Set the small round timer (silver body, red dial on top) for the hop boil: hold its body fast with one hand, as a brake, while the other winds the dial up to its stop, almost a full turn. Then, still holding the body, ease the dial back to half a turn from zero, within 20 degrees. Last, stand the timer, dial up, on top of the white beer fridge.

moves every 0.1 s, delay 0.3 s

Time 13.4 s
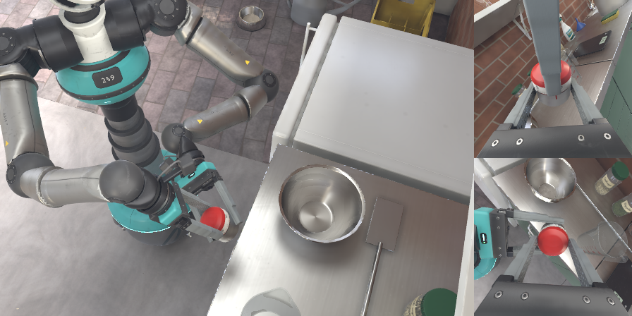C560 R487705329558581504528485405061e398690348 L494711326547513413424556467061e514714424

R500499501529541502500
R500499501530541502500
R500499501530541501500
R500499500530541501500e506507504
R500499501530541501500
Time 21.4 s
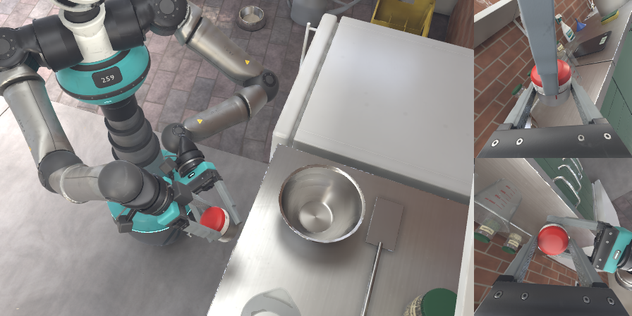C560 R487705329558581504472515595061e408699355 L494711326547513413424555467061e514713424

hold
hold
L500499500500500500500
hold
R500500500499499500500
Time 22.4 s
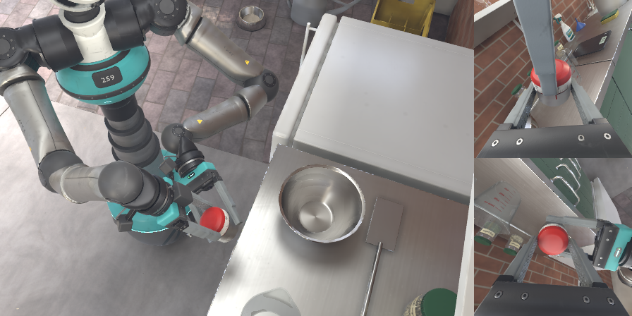C560 R487705329558581505472515595061e408699355 L494711326547514413424555467061e514714424

R500500500474464498500 L500500501501501500500
R500500500473462498500
R500500500472462498500
R500500500472462497500e496498497
R500500500472462497500
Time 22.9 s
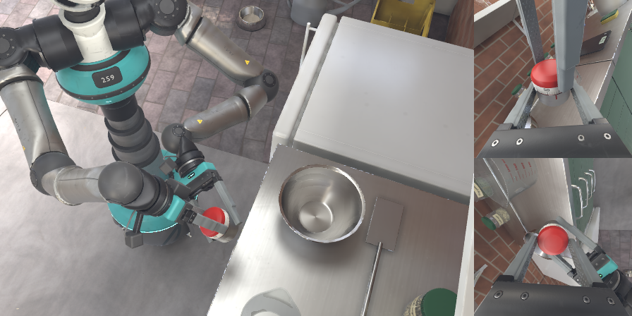C560 R487705329558581505432545558061e405697352 L494711326547514413423556468061e514713425

R500500500472462497500
R500500499472462498500
R500500499473462498500
R500500500473462498500
R500500500473462497500
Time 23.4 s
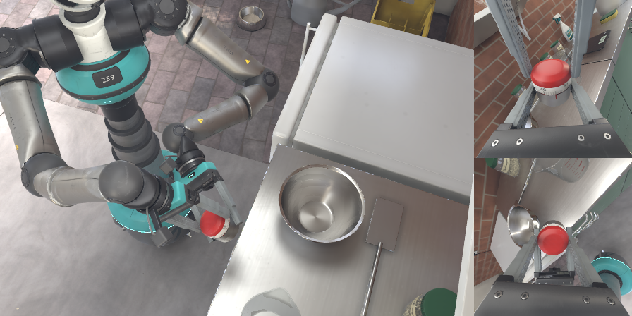C560 R487705329558581505420558483061e402695350 L494711326547514413424556468061e514713425

R500500500473462497500e497500499
R500500500475465498500
R500500500478469498500
R500500500482474499500
R500500500486480499500
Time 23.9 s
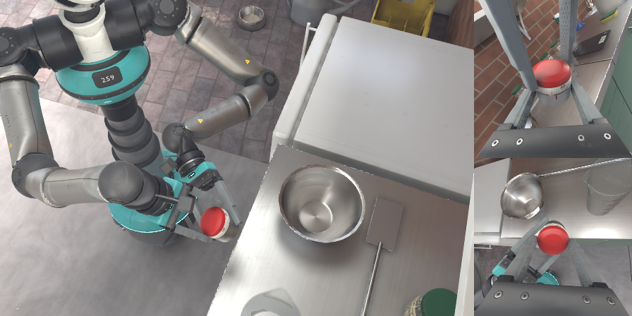C560 R486705329558581504468528409061e399693349 L494711326547514413424556468061e514713425

R500500500490487499500
R500500500494492499500
R501500500497496500500
hold
R500500500
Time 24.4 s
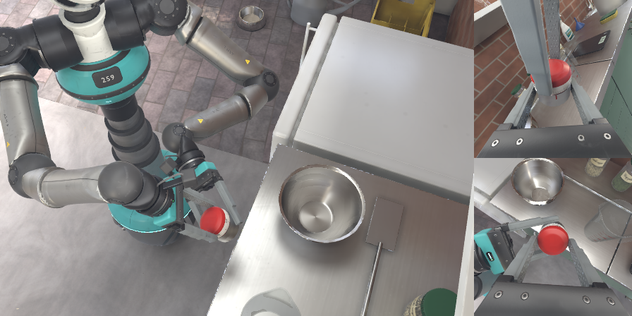C560 R486705329558581505509500400061e398691348 L494711326547514413423556468061e514713425

hold
R500500500500500500519 L499500500500500500507
hold
hold
hold
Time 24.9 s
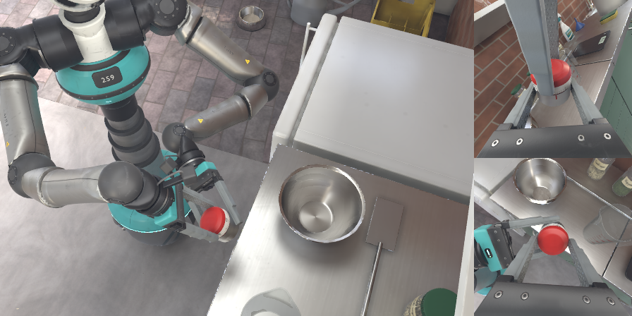C560 R486705329558581505514496401061e398691348 L494711326547514413423555468061e514713425

hold
hold
R499499500
R494493500
R488484499 L501499501
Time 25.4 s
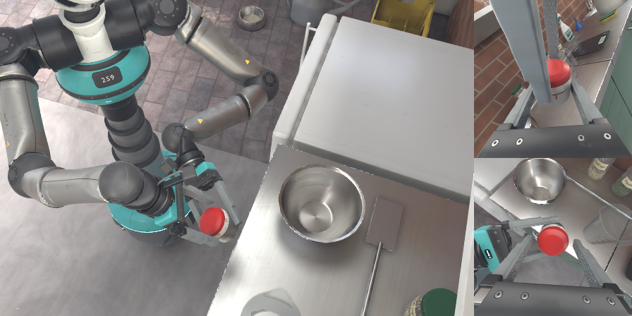C560 R487705329558581505514496401080e398691348 L494711326547514413423555468061e514713425

R478474497 L505495511500497502500
R470469495 L511490522499493505500
R463473491 L517488528499489507500
R459479487 L523487528499486509500
R463486487e478498496 L525489523498484509500
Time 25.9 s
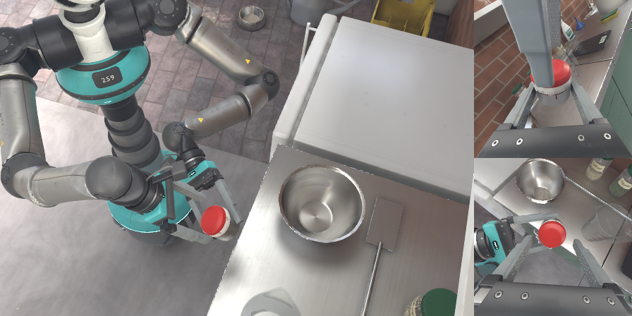C560 R481698328558581504514496401080e395688347 L495711328548515413423555467061e515713425

R471492490 L527491519497483509500
R484497494 L528493519497483509500
R494499498 L529495521497484508500
L530497523496484508500
L531498525495483508500
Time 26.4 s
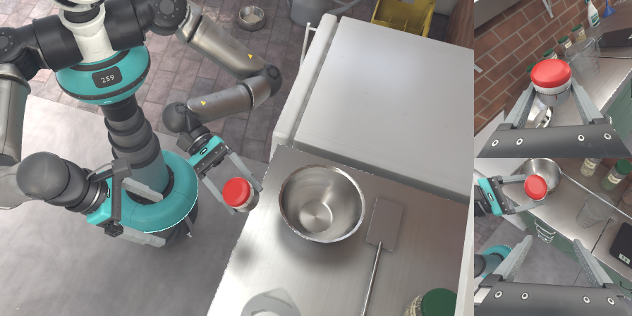C560 R462688323558581504514496401080e383685344 L507705342565521427427541446061e516712427

L531501528495483507500
L531503530495483506500
L532505532495483505500e503504518
L532507534495483505500e494520520
L532509537495483505500e488529522
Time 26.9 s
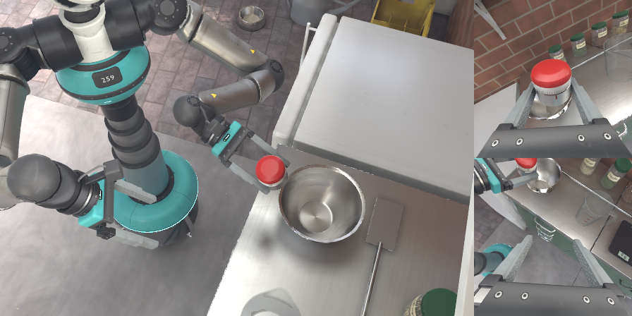C560 R460688322558581505514496401080e382685344 L523704355581528448442525422061e518711432

L531511540494483504500e488525524
L531511542494482503500e493515527
L531511544494482502500e497508530
L530511546494483502500e499502533
L529511547495485501500e500498537
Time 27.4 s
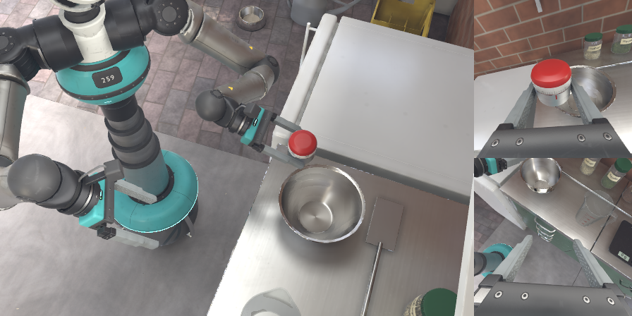C560 R460688322558581505514496401080e382685344 L541708375591532473468511406061e515720443

L530512546497489501500e500493543
L531513543498494501500e498489549
L532514541e492489551
L532516538e485494547
L533521534500499499500
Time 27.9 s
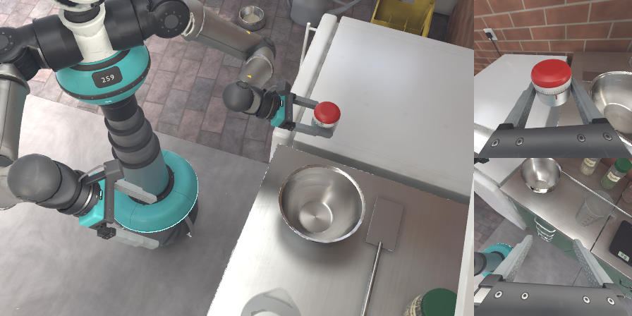C560 R460688322558581505514496401080e382685344 L558715400594534496495501400061e514721463

R500500499 L535526529
L535532522
L533538516
L527540510
L521539505
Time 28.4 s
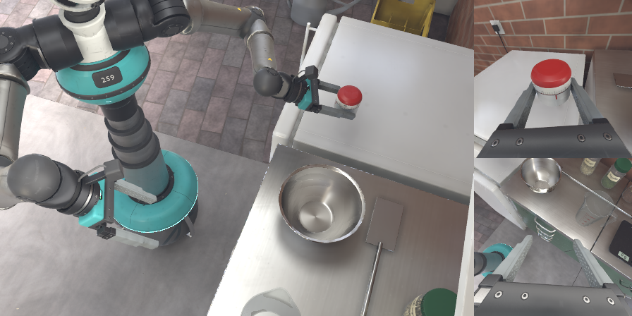C560 R460688322558581505514496401080e382685344 L576725419594534497497500400061e507718486

L515533501
L511527499
L507520499
L505514499
L503508499
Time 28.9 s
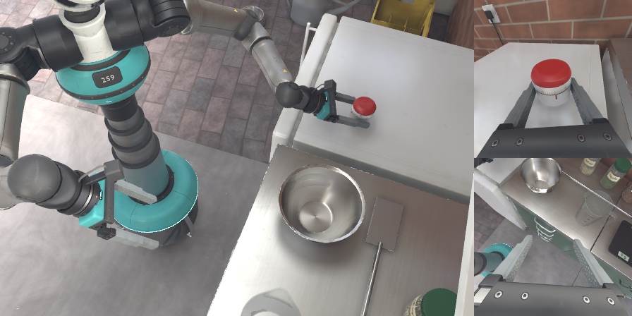C560 R460688322558581505514496401080e382685344 L590745425594534498498500400061e504721487

hold
hold
hold
L500500500
L500503500
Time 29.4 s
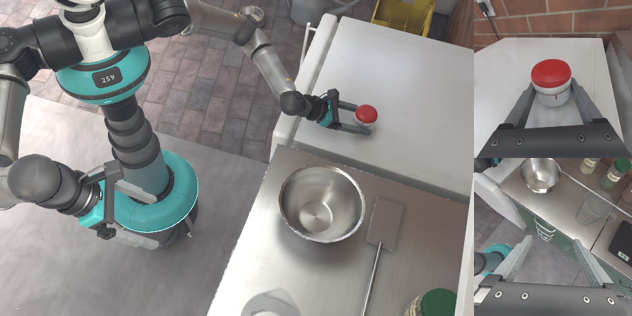C560 R460688322558581505514496401080e382685344 L593752424594534498498500400061e503723484

L500505500
L499505500
L499505500
L500505500
L500505500
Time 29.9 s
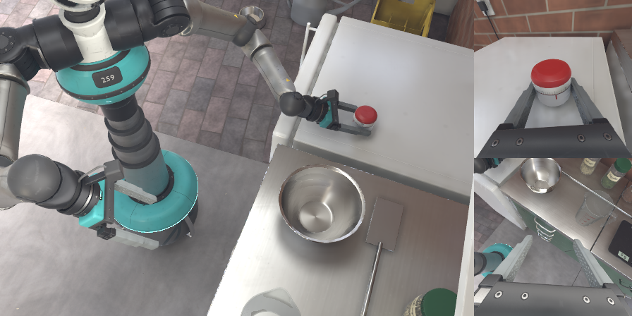C560 R460688322558581505514496401080e382685344 L593753424594534498498500400061e503724484

L500505500
L499508500
L500500500
hold
hold
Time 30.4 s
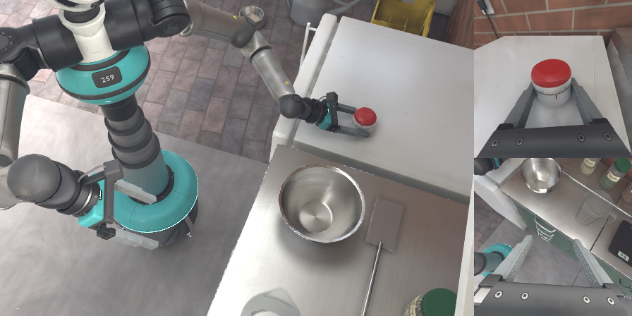C560 R460688322558581505514496401080e382685344 L593755424594533498498500400061e502725484

hold
hold
hold
L499500500500500500519
hold
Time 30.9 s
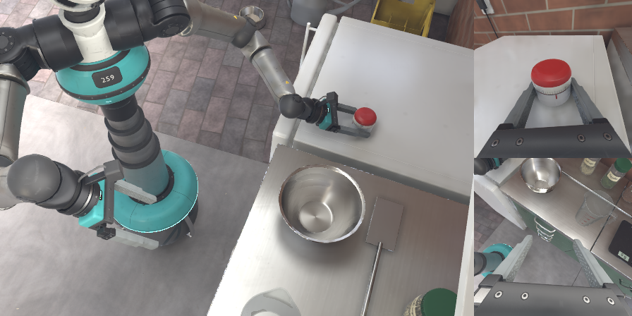C560 R460688322558581505514496401080e382685344 L593755424594534498498500400061e503725484

hold
hold
hold
hold
L494498500
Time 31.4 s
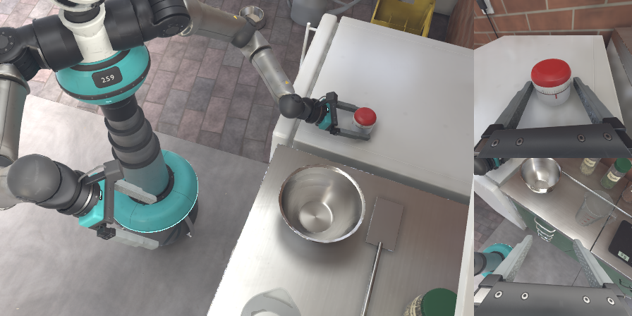C560 R460688322558581505514496401080e382685344 L592755424594534498498500400080e503725484

L484494501
L472488502
L464482502
L461477501
L462473501
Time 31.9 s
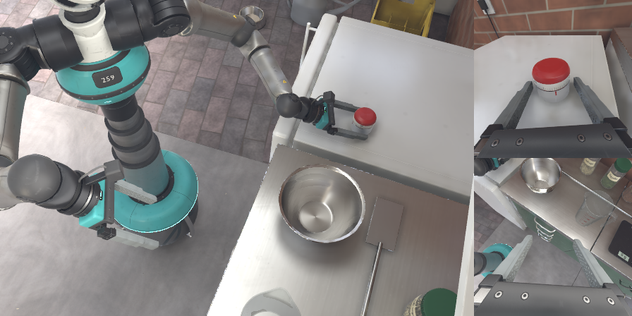C560 R460688322558581505514496401080e382685344 L589754424594534498497500400080e501725485

L468472501
L476475501
L485482501
hold
hold
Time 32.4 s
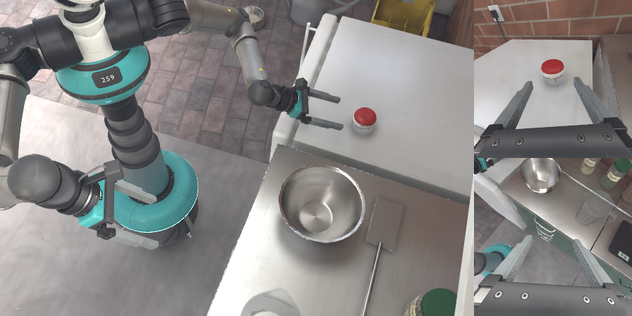C560 R460688322558581505514496401080e382685344 L569741425594534497497500400080e497723492

hold
hold
hold
hold
hold
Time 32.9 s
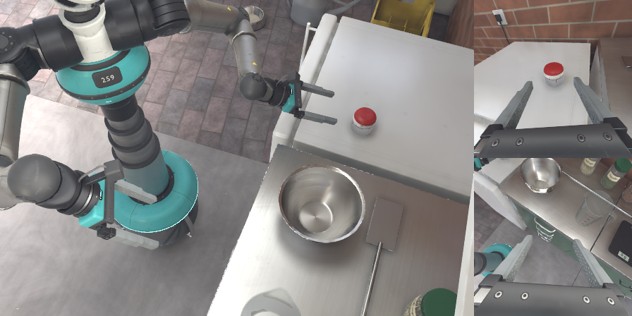C560 R460688322558581505514496401080e382685344 L566737425594534498498500400080e497723493

hold
hold
hold
hold
hold
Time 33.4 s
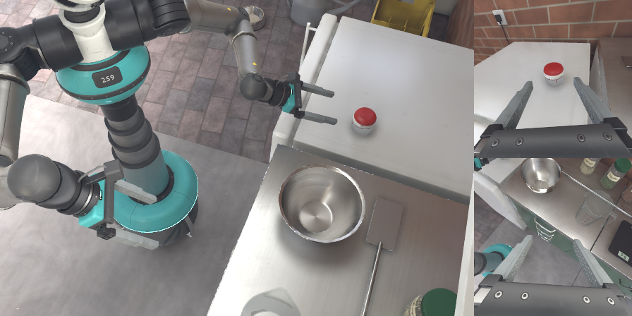C560 R460688322558581505514496401080e382685344 L566737425594533498497500400080e497723493

hold
hold
hold
hold
hold
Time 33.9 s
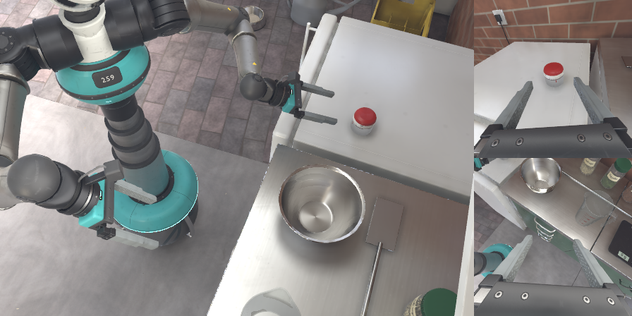C560 R460688322558581505514496401080e382685344 L566737425594533498497500400080e497723493

hold
hold
hold
hold
hold
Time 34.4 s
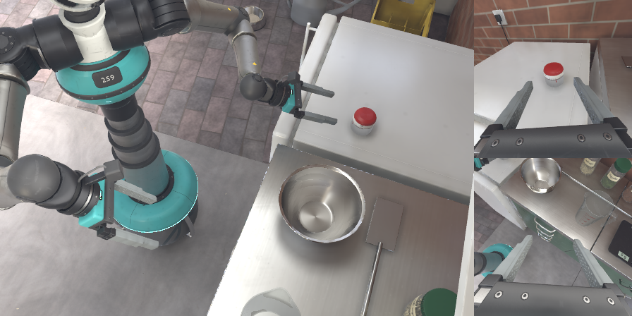C560 R460688322558581505514496401080e382685344 L566737425594533498497500400080e497723493

done
